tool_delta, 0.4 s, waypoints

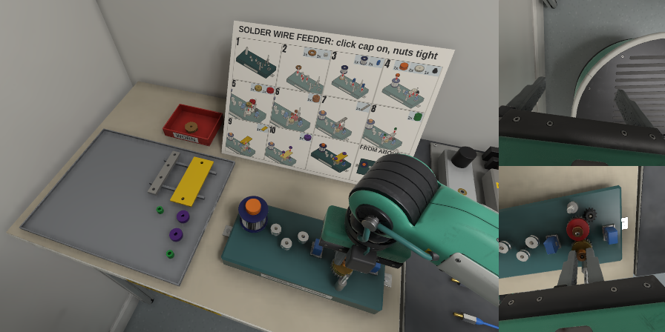R 148 491 167, 0 100 0, 95 0 -32, 15. L -438 1002 20, 4 99 15, 91 2 -41, 110. Camera 1434, -3 80 60, 100 3 0

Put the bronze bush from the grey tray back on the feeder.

R500500509500500500485 L500500500500500500500
